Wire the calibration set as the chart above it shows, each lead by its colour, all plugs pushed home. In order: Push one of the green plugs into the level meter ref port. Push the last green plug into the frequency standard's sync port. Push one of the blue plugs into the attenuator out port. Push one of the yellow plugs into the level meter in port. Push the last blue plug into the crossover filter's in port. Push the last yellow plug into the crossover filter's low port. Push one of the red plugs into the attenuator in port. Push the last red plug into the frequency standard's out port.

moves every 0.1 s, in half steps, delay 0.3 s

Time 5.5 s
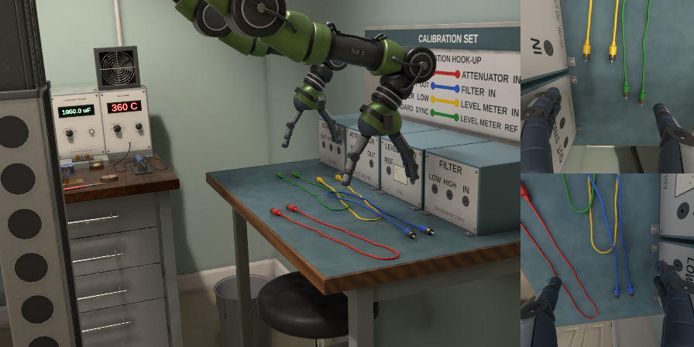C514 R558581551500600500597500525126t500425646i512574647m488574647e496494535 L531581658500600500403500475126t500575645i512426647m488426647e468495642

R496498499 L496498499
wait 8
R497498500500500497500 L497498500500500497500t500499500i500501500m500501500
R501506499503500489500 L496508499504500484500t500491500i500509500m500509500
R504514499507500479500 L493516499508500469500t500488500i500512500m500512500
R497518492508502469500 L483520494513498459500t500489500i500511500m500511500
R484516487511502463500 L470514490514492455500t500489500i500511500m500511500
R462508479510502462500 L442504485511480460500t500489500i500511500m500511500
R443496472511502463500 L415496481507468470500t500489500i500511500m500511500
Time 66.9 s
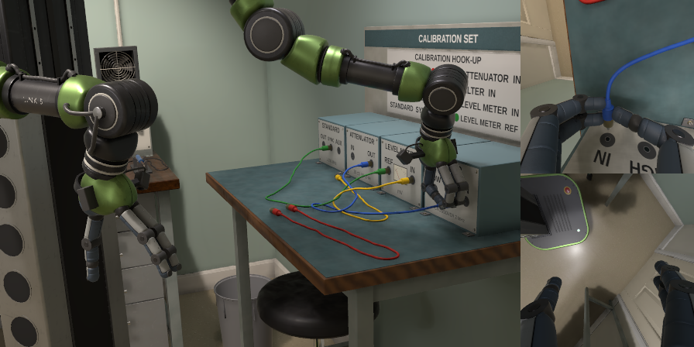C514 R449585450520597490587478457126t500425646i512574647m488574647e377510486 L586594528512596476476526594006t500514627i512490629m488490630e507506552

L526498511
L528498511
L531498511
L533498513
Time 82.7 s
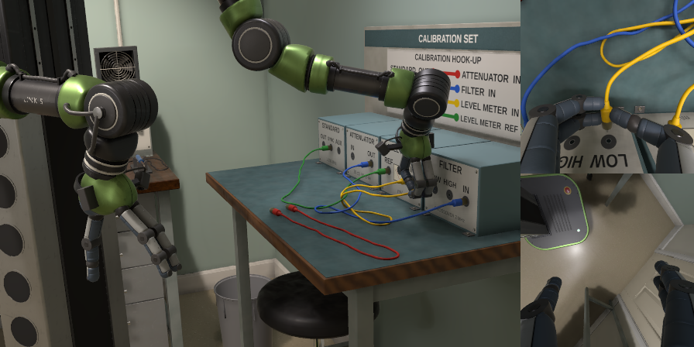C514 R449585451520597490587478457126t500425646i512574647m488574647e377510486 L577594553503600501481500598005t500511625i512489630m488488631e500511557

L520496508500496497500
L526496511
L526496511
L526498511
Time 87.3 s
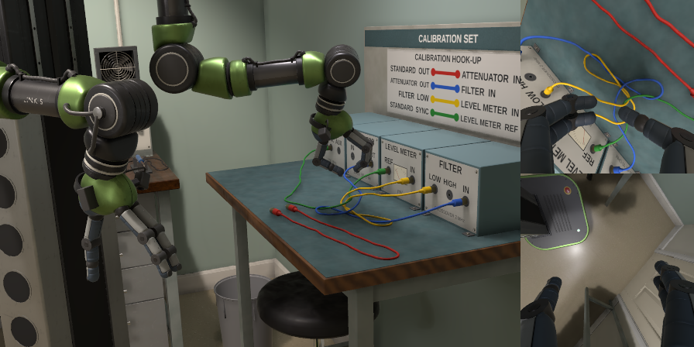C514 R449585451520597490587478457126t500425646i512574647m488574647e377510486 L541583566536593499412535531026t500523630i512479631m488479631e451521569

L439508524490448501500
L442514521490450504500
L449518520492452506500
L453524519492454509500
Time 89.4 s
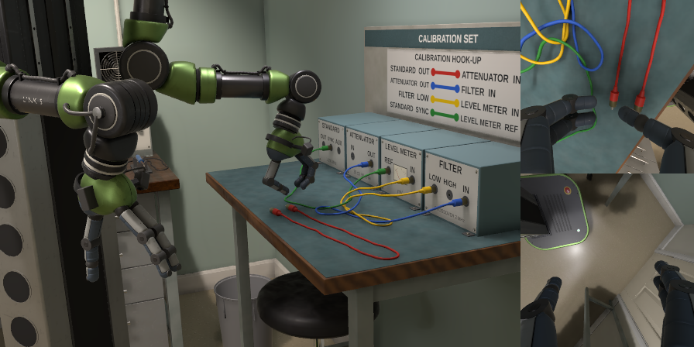C514 R449585451520597490587478457126t500425646i512574647m488574647e377510486 L514596578513598512418517445023t500521630i512480631m488480631e440520564

L500550500493500516500t500498499i500502499m500502499
L500532500496500510500t500502502i500499501m500499501
Lt500505504
Lt500504504
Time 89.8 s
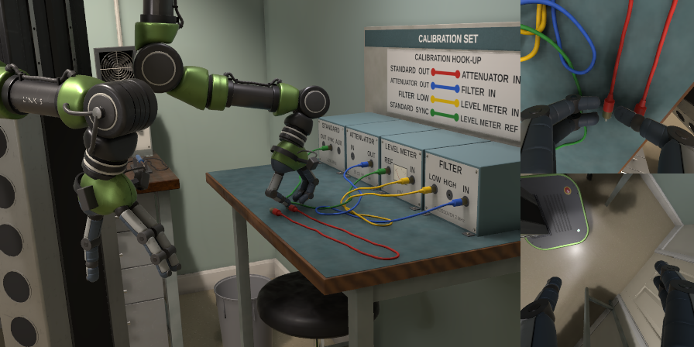C514 R449585451520597490587478457126t500425646i512574647m488574647e377510486 L514605578502600508419506442011t500514626i512485629m488485629e448521566

Lt500503503i500504501m500504501
hold
Lm500505500
L499508499t500503502i500504500m500500499
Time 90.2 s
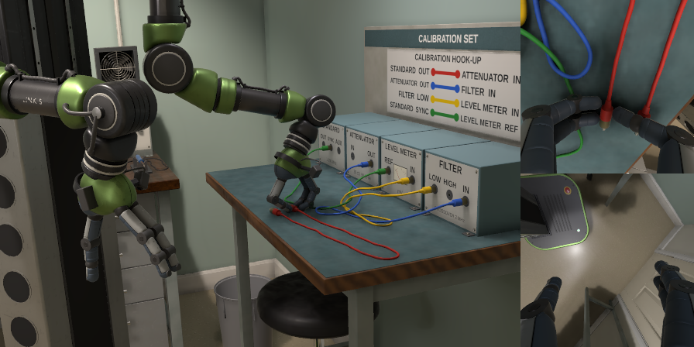C514 R448585450520597490587477457126t500425646i512574647m488574647e377510486 L514607578499600506419503442014t500515627i512484630m488483630e450521566

Li500504500
Li500504500
Li500501501m500499500
Lt500497499i500503498m500505498
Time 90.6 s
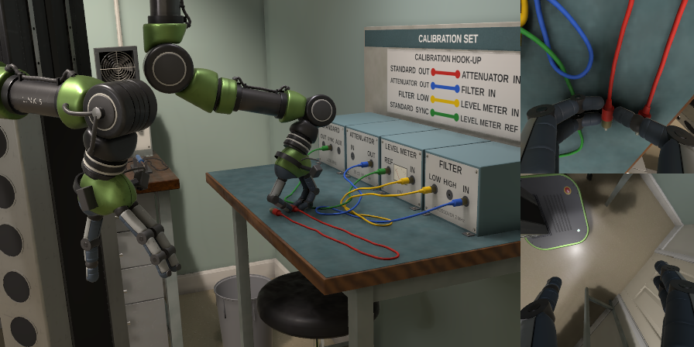C514 R449585451520597490587478457126t500425646i512574647m488574647e377510486 L514607578499600506419503442011t500516627i512488630m488486631e450521566

Lt500491496i500507496m500509496
Lt500486492i500511494m500513493
L500498500503504497500t500488493m500511494
L499482501503510492500
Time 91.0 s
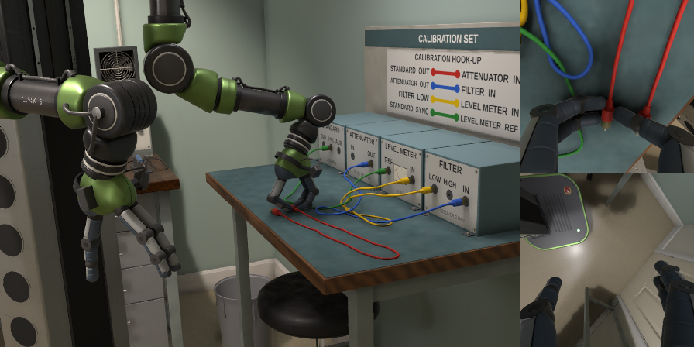C514 R449585451520597490587477457126t500425646i512574647m488574647e377510486 L514607578499600506419503441009t500515627i512490629m488487630e450521566

L499464501506518486500t500489494m500511494
L500448506508526480500i500511495
L500442514508534477500i500511494
L504442524511540477500
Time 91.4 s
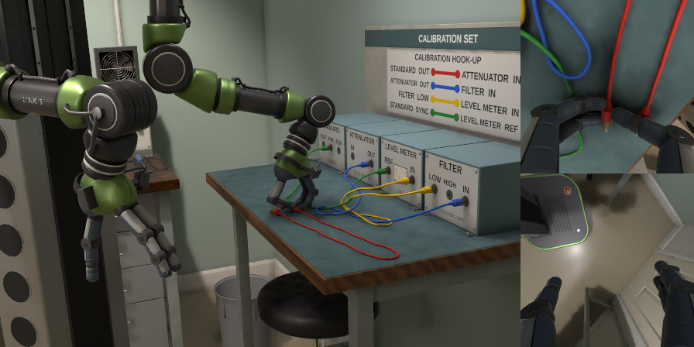C514 R449585451520597490587478457126t500425646i512574647m488574647e377510486 L514607578501600507418505444006t500513625i512491629m488488629e448521566

L507444532511546480500
L510444538513548482500
L514446542513552487500
L513450544513552490500
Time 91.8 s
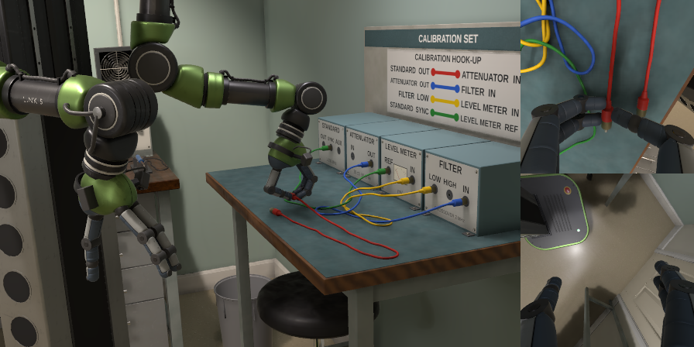C514 R449585450520597490587478457126t500425646i512574647m488574647e377510486 L515597581516598510409518462006t500512625i512491630m488488630e440520564

L516456547513552496500
L516464549514552500500
L519474555513552507500
L521484561510552513500
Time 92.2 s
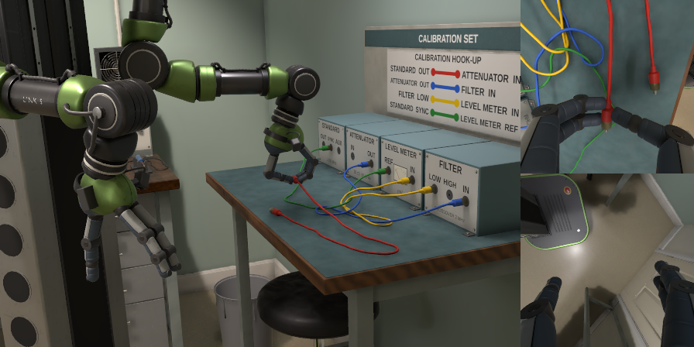C514 R449585451520597490587478457126t500425646i512574647m488574647e377510486 L517590586524596510404526486006t500512625i512491630m488488630e437519563

L524490566507552518500
L526496571506550523500
L530496575504548527500
L531498579500546531500
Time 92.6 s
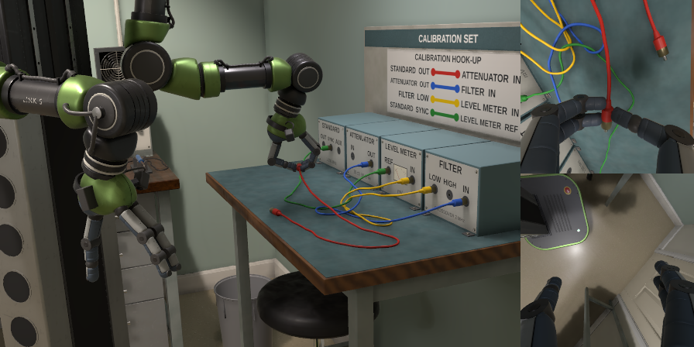C514 R449585451520597490587478457126t500425646i512574647m488574647e377510486 L520586594524597509404523514006t500512625i512491630m488488630e442520564

L531498582499544530500
L531498582497546525500
L529498582499548518500
L529498582500552511500
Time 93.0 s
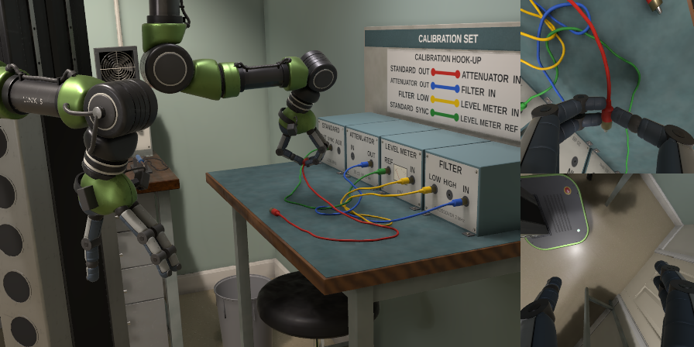C514 R449585451520597490587478457126t500425646i512574647m488574647e377510486 L525586606513599506408510538006t500512625i512491630m488488630e455521567

L527498580500554506500
L527498580501554501500
L529498579501554501500
L529500576503554500500
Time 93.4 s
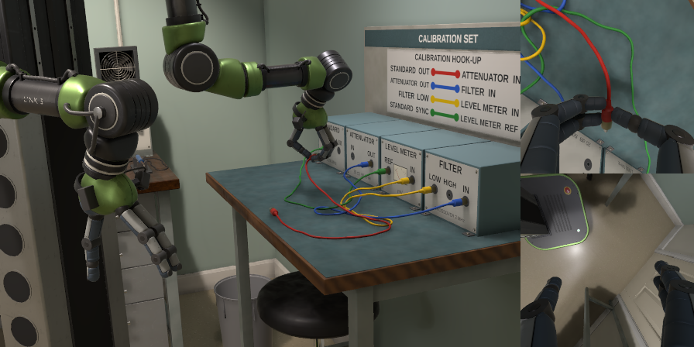C514 R449585451520597490587478457126t500425646i512574647m488574647e377510486 L530586618504600503420502560006t500512625i512491630m488488630e464521571

L531504573503552500500
L536512566503550500500
L541520558501546501500
L544528549501542501500
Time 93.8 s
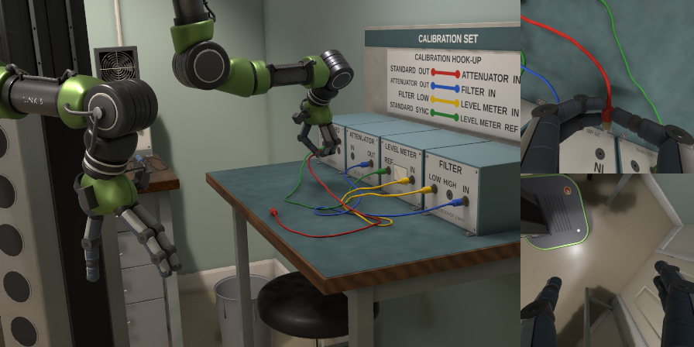C514 R449585451520597490587478457126t500425646i512574647m488574647e377510486 L535586630504600502440501580006t500512625i512491630m488488630e468521574

L545530542500538500500
L543530537501534499500
L535524530501526499500
hold
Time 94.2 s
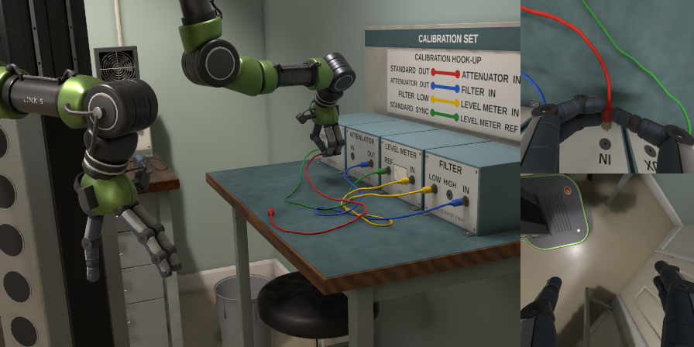C514 R449585451520597490587478457126t500425646i512574647m488574647e377510486 L541590639503600501461500592006t500512625i512491630m488488630e474520578

L509506508501508499500
hold
hold
L499498499
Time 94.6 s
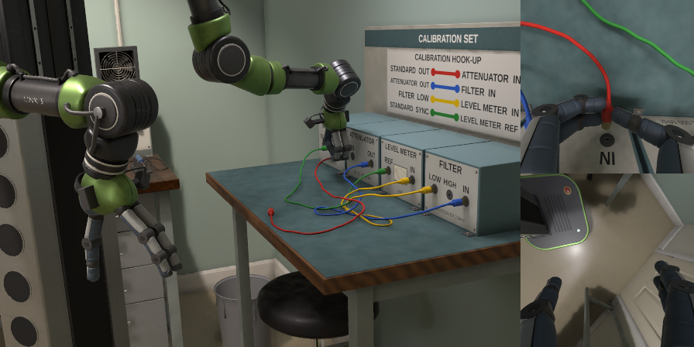C514 R449585451520597490587478457126t500425646i512574647m488574647e377510486 L546593643504600501474500597006t500512625i512491630m488488630e478519581

hold
L503500500500498500500
L507500501500494500500
L513500504500492500500
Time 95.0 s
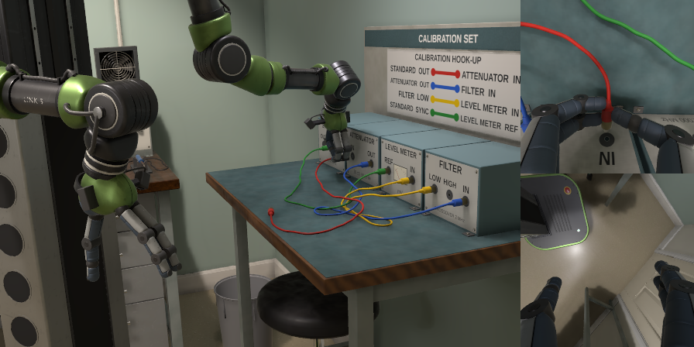C514 R449585451520597490587478457126t500425646i512574647m488574647e377510486 L547594643504600501475500597006t500512625i512491630m488488630e478519580

L516500504499492501500
L517498506499494501500
L518498507
L521498507
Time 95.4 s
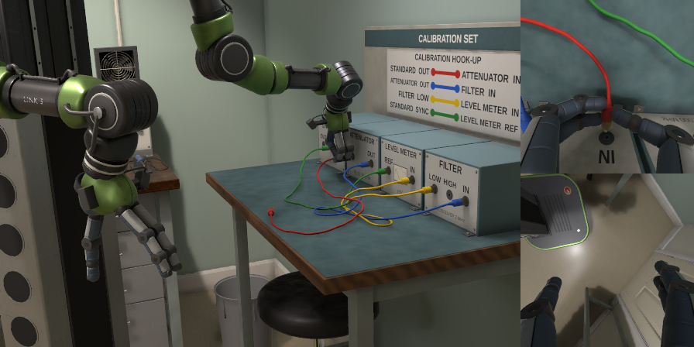C514 R449585451520597490587478457126t500425646i512574647m488574647e377510486 L549594644504600501471500596006t500512625i512491630m488488630e480518582

L523498508
L527498510
L531496511
L531496511501500499500
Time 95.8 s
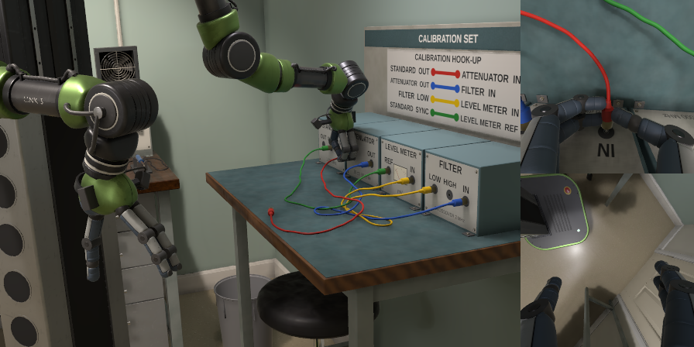C514 R449585451520597490587478457126t500425646i512574647m488574647e377510486 L551594644503600501470500595006t500512625i512491630m488488629e483517584

L530496510
L516498504
L503498500
L496498499
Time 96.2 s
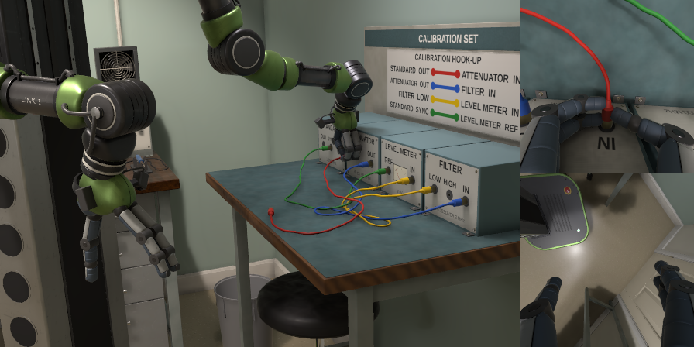C514 R448585450520597490587477457126t500425646i512574647m488574647e377510486 L553594645503600501470500595006t500512625i512491630m488488629e486516585

hold
hold
hold
hold
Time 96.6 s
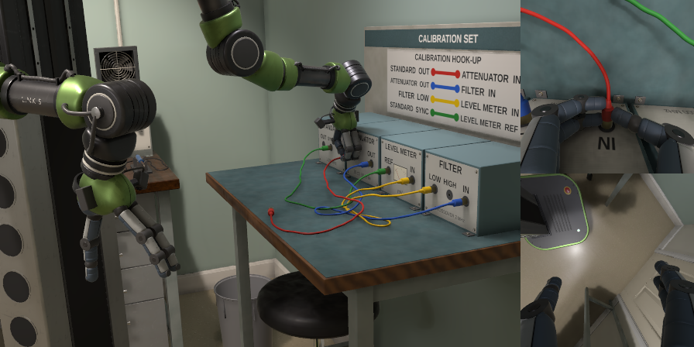C514 R449585451520597490587478457126t500425646i512574647m488574647e377510486 L553594645504600501470500595006t500512625i512491630m488488629e485516584

Lt500489494m500511494
Lt500493497i500506496m500507496
Lt500501501i500497499m500499499
Lt500507504i500490501m500493501
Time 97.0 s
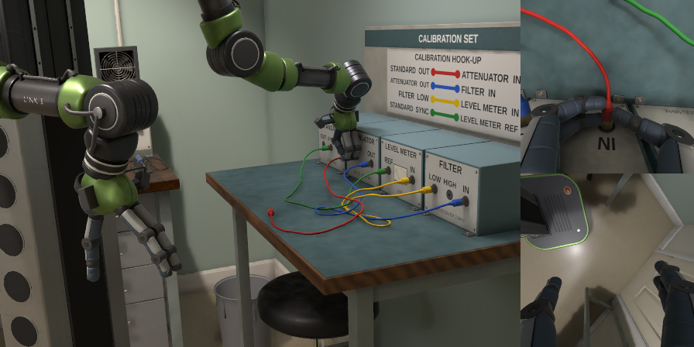C514 R449585451520597490587478457126t500425646i512574647m488574647e377510486 L553594645503600501470500595006t500512625i512491630m488488630e485516584

Lt500508504i500490501m500492501
Lt500509504i500491501m500493501
Lt500504501i500496500m500497500
Lt500501500i500499500m500499500
L494494497500498500500t500501499i500499500m500499500
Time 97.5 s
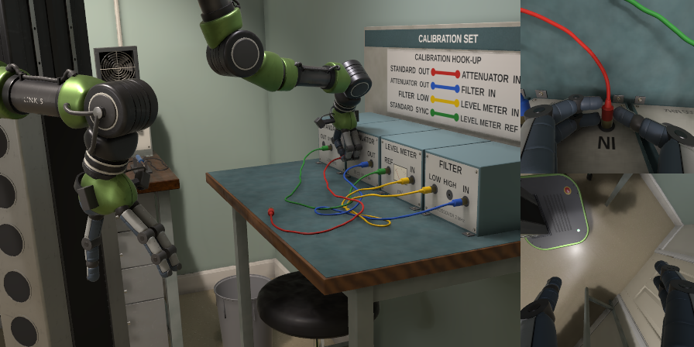C514 R449585451520597490587478457126t500425646i512574647m488574647e377510486 L553594645503600501470500595019t500519629i512482631m488482630e485516584

L484474493500490500500
L469454483500480500500t500501500
L445446459501468499500
L425450434501458499500
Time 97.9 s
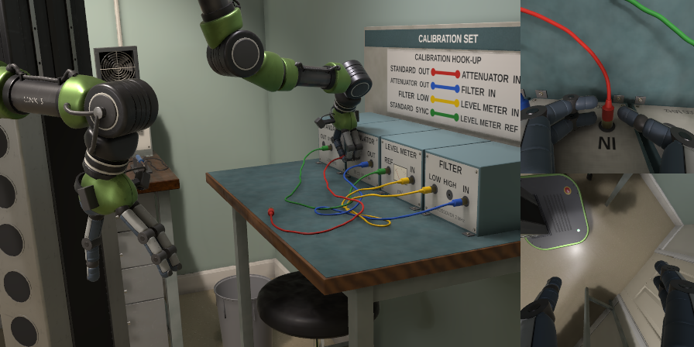C514 R449585451520597490587478457126t500425646i512574647m488574647e377510486 L552593645503600501469500595025t500522629i512480631m488480631e484516584

L415466410499452499500
L415480393499448499500
L420494382499448499500
L426502373500446500500
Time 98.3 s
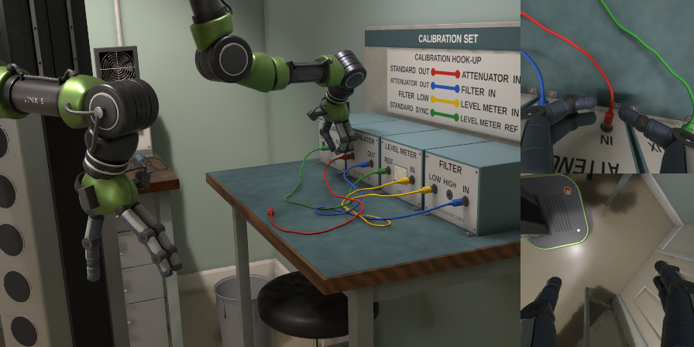C514 R449585451520597490587478457126t500425646i512574647m488574647e377510486 L543586637504600502452500588026t500523630i512479631m488479631e475519578

L432508370500446500500
L433510369500446500500
L430512369500450494500
L430514369500454486500
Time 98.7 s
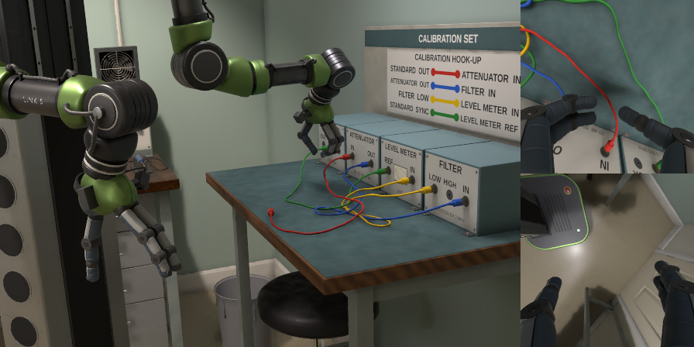C514 R449585451520597490587478457126t500425646i512574647m488574647e377510486 L530586617504600504427501568026t500523630i512479631m488479631e463521570

L430518374500456480500
L434522381497458477500
L440526393496458479500
L447530403493458482500
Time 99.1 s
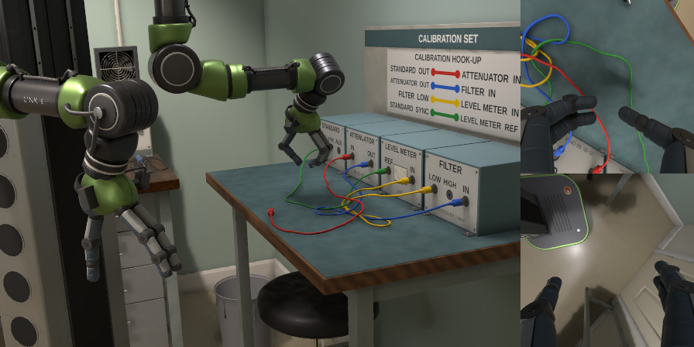C514 R449585451520597490587478457126t500425646i512574647m488574647e377510486 L521587600509599506414504551026t500523630i512479631m488479631e449521566

L454532413491458489500
L459534420490458493500
L466532432492462497500
L470526445493468499500
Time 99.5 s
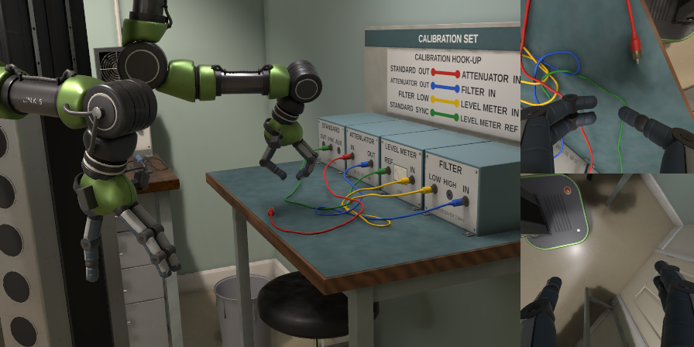C514 R449585451520597490587478457126t500425646i512574647m488574647e377510486 L513591585517598507406515531026t500523630i512479631m488479631e435519566

L480518463494478500500
hold
hold
hold
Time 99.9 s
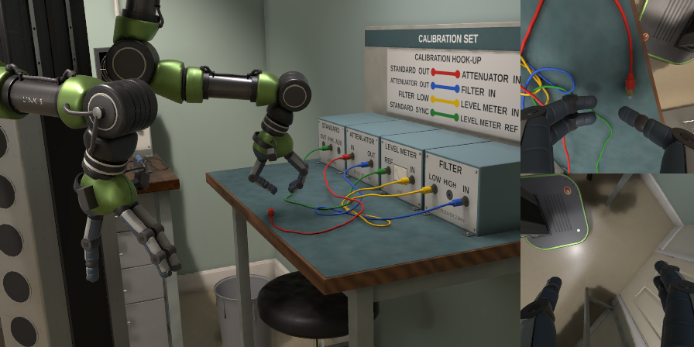C514 R449585451520597490587478457126t500425646i512574647m488574647e377510486 L508596576517598507402517513026t500523630i512479631m488479631e431518568

hold
hold
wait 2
L501500499
hold
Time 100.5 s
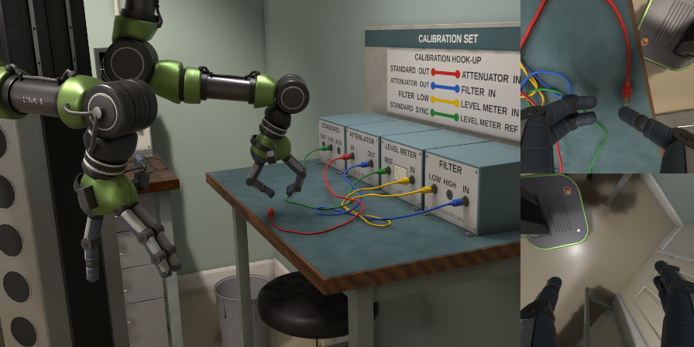C514 R449585451520597490587478457126t500425646i512574647m488574647e377510486 L507596574517598506402517510026t500523630i512479631m488479631e431518568

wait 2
L484516493500498506500
L472534486499496513500
L465550485499496518500
L467556485499496521500
L479554490499496518500
L487544493499498516500
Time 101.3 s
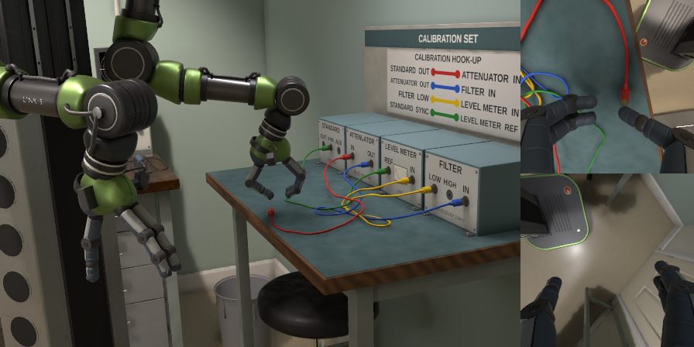C514 R449585451520597490587478457126t500425646i512574647m488574647e377510486 L505599573514599506401513509026t500523630i512479631m488479631e432518568

L496530499
L497516500500500506500
Lt500497501i500504500m500504500
Li500505500m500505500
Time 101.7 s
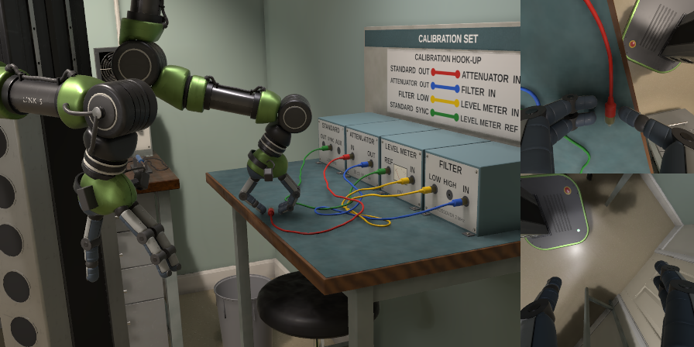C514 R449585451520597490587478457126t500425646i512574647m488574647e377510486 L501607572504600506400503507025t500521628i512479631m488479631e437519569

Lt500497502m500505500
Lt500497502i500505500m500505500
Lt500497502i500505501m500505500
Lm500505500
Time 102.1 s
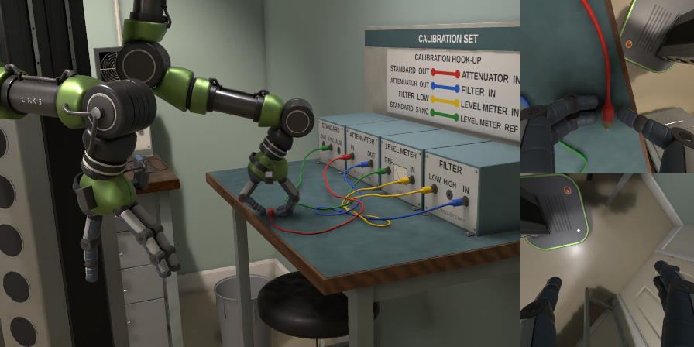C514 R448585450520597490587477457126t500425646i512574647m488574647e377510486 L501607572502600506400502507020t500519628i512482630m488483631e438519569

Lt500497501i500505500m500505500
Lt500497501i500505500m500505500
Lt500499501i500505500m500505500
Lt500502501i500505500m500500499
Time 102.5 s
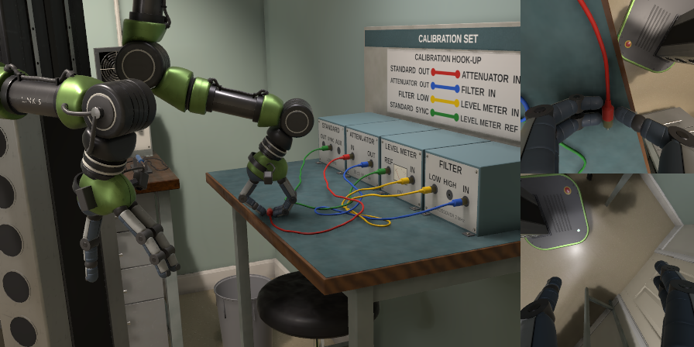C514 R448585450520597490587477457126t500425646i512574647m488574647e377510486 L500607572502600506400501508012t500517628i512488631m488489631e437519569

Lt500498500i500502499m500502498
Lt500491496i500505497m500507496
Lt500485492i500508494m500511494
Lt500484491i500509494m500512493
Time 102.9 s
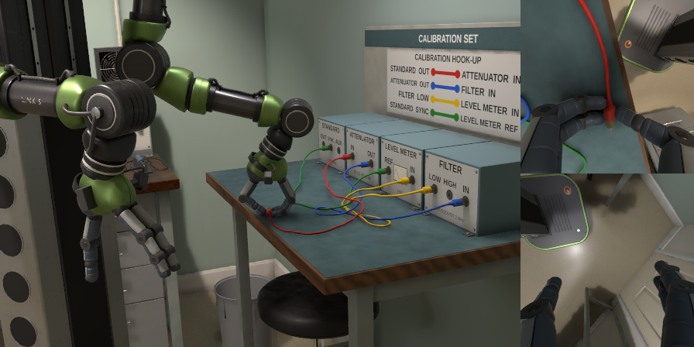C514 R448585450520597490587477457126t500425646i512574647m488574647e377510486 L501607572502600506400501508010t500518628i512492631m488490631e438519569

L503504500t500486492i500510494
L506488503500508494500
L509470511500516489500
L521452538501526487500
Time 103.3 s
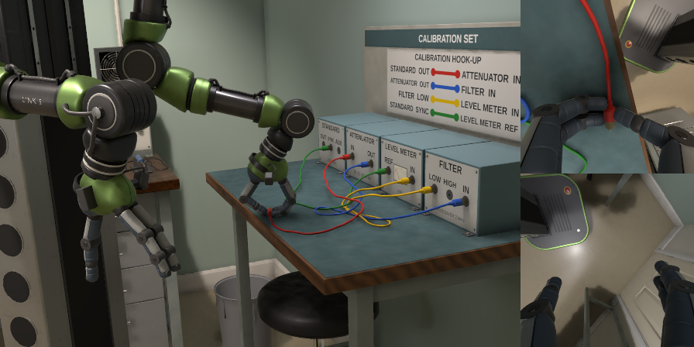C514 R449585450520597490587477457126t500425646i512574647m488574647e377510486 L501608572502600506400502507006t500515626i512492629m488492630e438519569

L533438569501534487500
L543436599501538493500
L550436617501538499500
L549444630501538504500
